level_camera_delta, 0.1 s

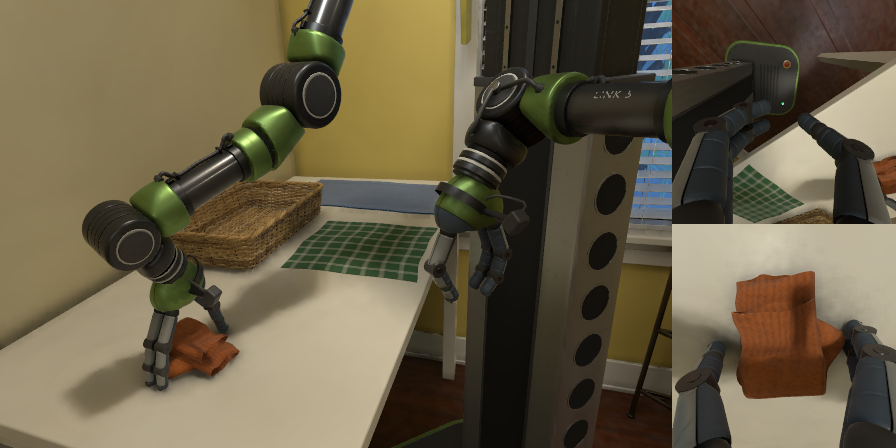R -258 424 613, 0 100 0, -45 0 -89, 126, tips 0 -75 145, 12 73 147, -12 74 147. L 155 304 546, 2 100 2, -91 2 -41, 30, tips 0 24 145, 12 -23 147, -12 -23 147. Base. Camera 1220, -2 35 94, 100 7 0

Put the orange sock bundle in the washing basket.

R500500500500500500488t500511501i500490500m500490500 L500500500500500500501t500500500i500500500m500499500 B500500500
